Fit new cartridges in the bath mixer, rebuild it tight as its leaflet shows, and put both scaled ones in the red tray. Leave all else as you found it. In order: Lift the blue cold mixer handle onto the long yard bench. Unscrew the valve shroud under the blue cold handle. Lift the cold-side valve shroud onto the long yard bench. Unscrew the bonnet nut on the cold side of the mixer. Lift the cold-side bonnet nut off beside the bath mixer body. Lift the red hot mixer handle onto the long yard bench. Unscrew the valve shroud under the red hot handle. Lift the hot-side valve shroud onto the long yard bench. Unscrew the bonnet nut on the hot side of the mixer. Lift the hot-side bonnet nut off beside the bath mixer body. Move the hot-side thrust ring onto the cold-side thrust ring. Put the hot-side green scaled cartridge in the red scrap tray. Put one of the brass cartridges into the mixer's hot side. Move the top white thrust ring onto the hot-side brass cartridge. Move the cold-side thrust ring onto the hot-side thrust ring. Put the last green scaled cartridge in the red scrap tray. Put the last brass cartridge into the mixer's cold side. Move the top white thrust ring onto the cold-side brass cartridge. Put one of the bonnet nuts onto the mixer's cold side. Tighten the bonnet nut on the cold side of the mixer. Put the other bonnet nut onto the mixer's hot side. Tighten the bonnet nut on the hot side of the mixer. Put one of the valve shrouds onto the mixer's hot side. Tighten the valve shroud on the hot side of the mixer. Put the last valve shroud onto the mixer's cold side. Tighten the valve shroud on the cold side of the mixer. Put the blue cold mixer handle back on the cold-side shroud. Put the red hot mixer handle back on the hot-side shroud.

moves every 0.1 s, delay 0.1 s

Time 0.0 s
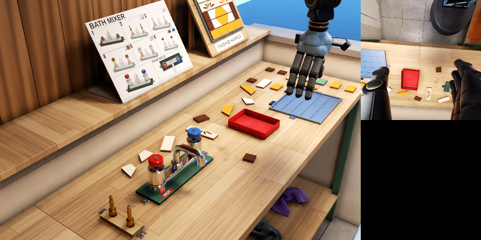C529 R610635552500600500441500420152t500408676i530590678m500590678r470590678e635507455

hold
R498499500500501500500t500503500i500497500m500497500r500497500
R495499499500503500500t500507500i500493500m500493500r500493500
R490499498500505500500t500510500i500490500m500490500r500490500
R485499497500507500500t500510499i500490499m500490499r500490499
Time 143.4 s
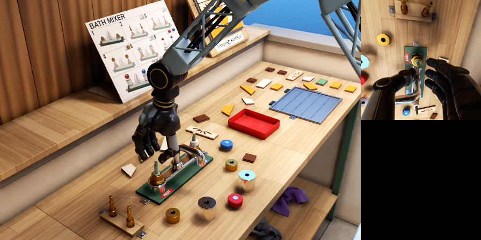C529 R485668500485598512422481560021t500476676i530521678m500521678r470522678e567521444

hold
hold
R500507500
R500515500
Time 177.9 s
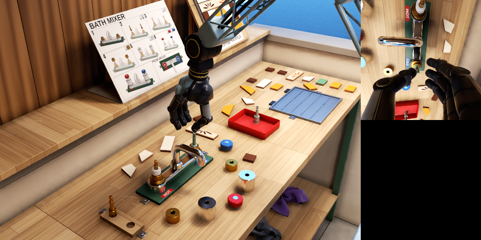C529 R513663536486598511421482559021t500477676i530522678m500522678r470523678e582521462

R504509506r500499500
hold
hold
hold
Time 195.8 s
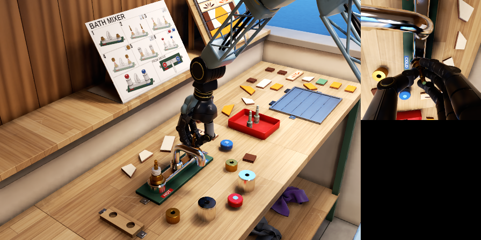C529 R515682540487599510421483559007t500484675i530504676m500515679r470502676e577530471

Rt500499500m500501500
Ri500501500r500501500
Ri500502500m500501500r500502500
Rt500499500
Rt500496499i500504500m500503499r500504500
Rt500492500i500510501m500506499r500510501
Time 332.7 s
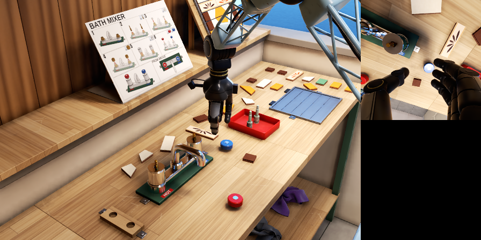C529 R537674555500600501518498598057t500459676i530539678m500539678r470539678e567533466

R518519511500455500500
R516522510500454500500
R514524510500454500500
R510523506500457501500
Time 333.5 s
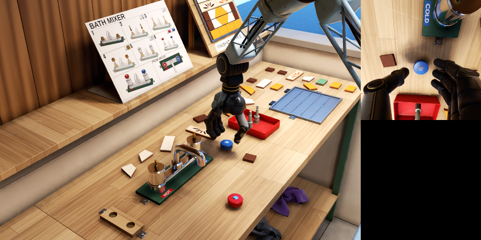C529 R546690560499600501420498560057t500458676i530539678m500539678r470539678e583539485

hold
hold
R500502500
R501506501
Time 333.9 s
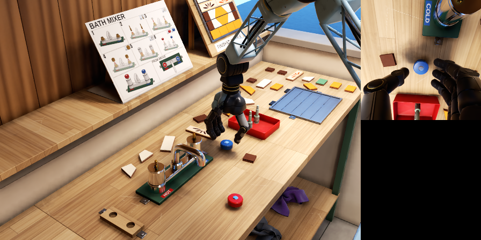C529 R546690560499600501420498560057t500458676i530539678m500539678r470539678e583539485

R501513501
R500519501t500502500i500498500m500498500r500498500
R500519500t500505500i500495500m500495500r500495500
R500515500t500509500m500495500
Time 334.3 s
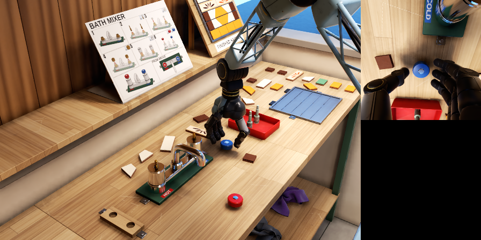C529 R546696561499600501420498560056t500459676i530538678m500538678r470538678e582542488

R500508499t500505500i500495500m500495500r500495500
Rt500505500i500495500m500495500r500495500
Rt500504500i500495500m500495500r500495500
Rt500505499i500499500m500498500r500499500
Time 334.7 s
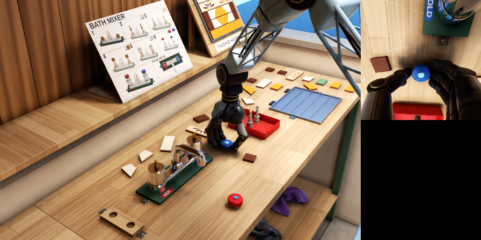C529 R546699561499600501420498560044t500465676i530532678m500533678r470532678e581544489

R501498500t500512497i500496499m500495499r500496499
R500490500t500517494i500494498m500491497r500494498
R500481500t500513496i500495498r500495498
R500476500t500510497i500496499m500488497r500496499
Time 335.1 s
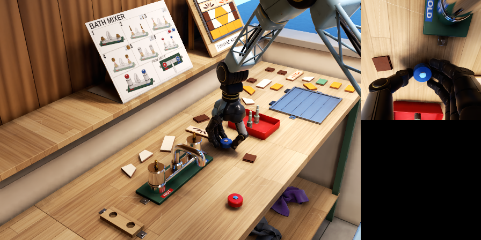C529 R546696561499600501420498560040t500472674i530527677m500535679r470527677e582543489

R501478500t500506499i500499500m500488498r500499500
R500486500t500504500i500500501m500489498
Rt500503500i500501501r500501501
Rt500503500i500502501m500491499r500502501
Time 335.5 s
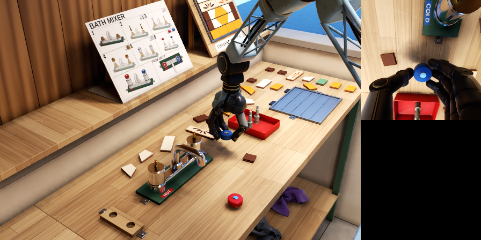C529 R546689561499600501420498560041t500471675i530525677m500535679r470525676e584538485

Rt500503500r500502501
R499498499t500501500i500503501m500493499r500502501
R495492497m500494499r500503501
R489485492t500501499
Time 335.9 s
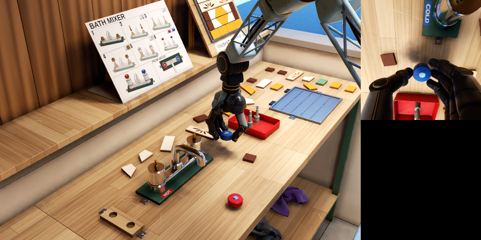C529 R546689560499600501420498560042t500469676i530528678m500534679r470527678e584538485

R478476485i500502500m500495499
R469469478t500501500
R461465473t500502500i500501500m500494499
R459465471t500504499i500499499m500493498r500499499
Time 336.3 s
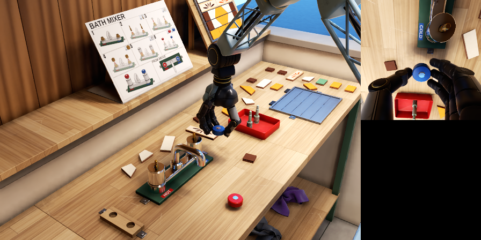C529 R536678554499600501420498560042t500467676i530530678m500533679r470529678e581533478

R459468471t500505498
R461474473t500506499i500499500
R470486479i500499500
R480498487t500507498m500493498r500499500
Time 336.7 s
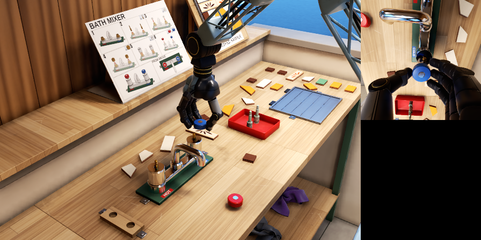C529 R519666542499600502420498560041t500468676i530529677m500533678r470528677e577528467

R491503495m500492498
Rt500505499m500493499
Rm500493499
Rt500504499
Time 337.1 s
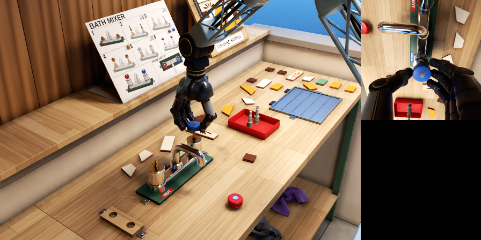C529 R516666540499600501420498560041t500469676i530528677m500534679r470527677e574528466

R500501500t500503499r500501500
R500505499m500494498
R501509499
R501512500m500493498
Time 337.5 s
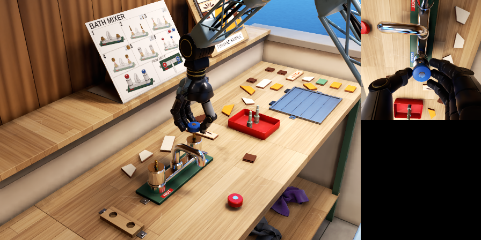C529 R516668540499600501420498560042t500468676i530528677m500533678r470528677e574528466

R500512500t500505499m500492499
R500510499m500492499r500499500
R500507499t500506499i500499500
Rt500505499
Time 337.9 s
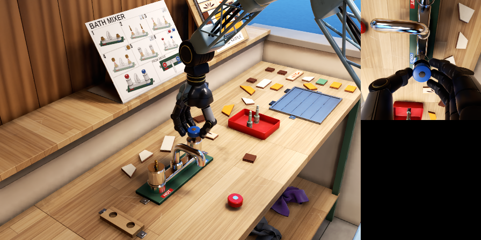C529 R516672540499600501420498560041t500469676i530528677m500534679r470528677e573530468

Rt500504499m500493498
Rt500503499
Ri500501500r500501500
Rt500502499m500495499
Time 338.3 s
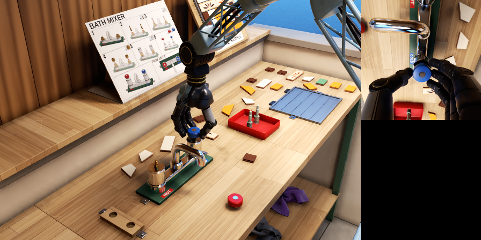C529 R516673540499600501420498560042t500469676i530527677m500534678r470527677e573531468

Rt500501500i500501500m500498500
Rt500500501m500501500
Rt500499500
Ri500501500m500501500r500501500
Rt500499500r500502500
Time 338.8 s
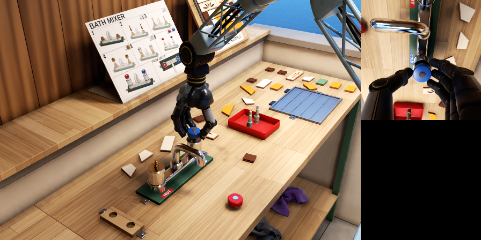C529 R516673540499600501420498560044t500468676i530528677m500536679r470528677e573531468

Rt500497500i500503500m500503500r500503500
Rt500494500i500507500m500505500r500506500
Rm500504500r500506501
Ri500505501m500501500r500505501
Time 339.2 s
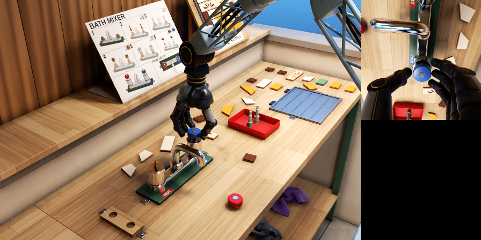C529 R516673540499600501420498560053t500463676i530534677m500540679r470533677e573531468

Rm500499500
Rm500497500
Rr500501500
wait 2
R500495500t500497500i500503500m500502500r500503500
R500489500
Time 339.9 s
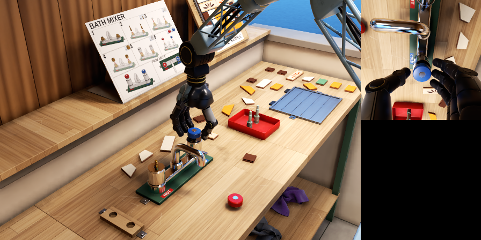C529 R516673540499600501420498560052t500462676i530536678m500537679r470536678e573531468

R500483500
R502479498
R507475487
R515473472
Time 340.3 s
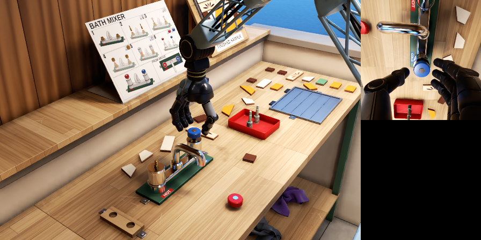C529 R516666540499600501420498560056t500459676i530539678m500539679r470539678e575528466

R521474459
R525479452
R527487448
R528493447
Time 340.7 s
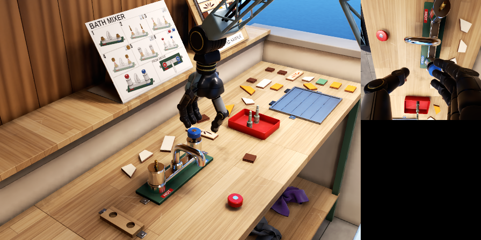C529 R525656522498600502420497560056t500459676i530539678m500539679r470539678e587513449

R528500447
R527508448
R525520451
R523531455
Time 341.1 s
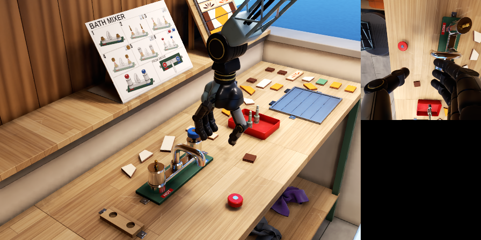C529 R535656502498600502420497560056t500459676i530539678m500539679r470539678e594507439

R519542463
R514548472
R509552482
R506550489
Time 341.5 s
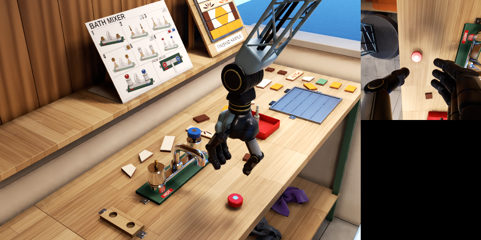C529 R543672487499600502420498560056t500459676i530539678m500539679r470539678e591508439

R503539495
R501526498
R500512500
R501504500
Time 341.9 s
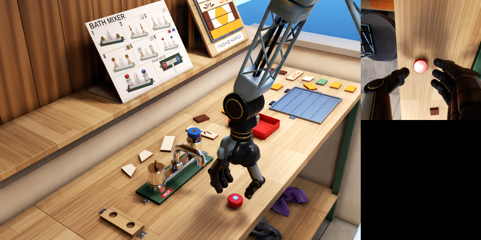C529 R544689483499600501420498560056t500459676i530539678m500539679r470539678e581515447

hold
hold
R500509500
R500517500t500502500i500498500m500497500r500498500
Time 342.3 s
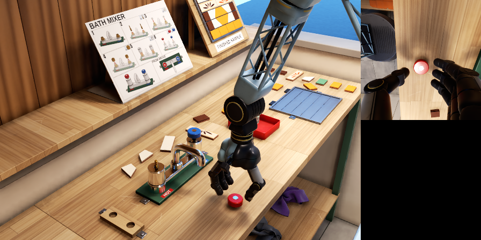C529 R544690483499600501420498560056t500459676i530539678m500539679r470539678e580516448

R500522500t500505500i500495500m500494500r500495500
R500520500t500505500i500495500r500495500
R501513499t500505500i500495500m500494500r500495500
Rt500505500i500495500m500494500r500495500
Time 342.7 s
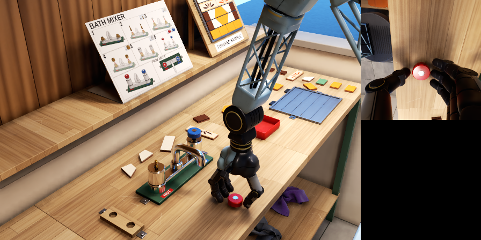C529 R544698483499600501420499560049t500462676i530535678m500535679r470535678e575520453

Rt500501500i500499500m500499500r500499500
Rt500506498i500497499m500496498r500497499
R500498500t500513496i500494498m500493497r500495498
R500490500t500517495i500492498m500490497r500492498
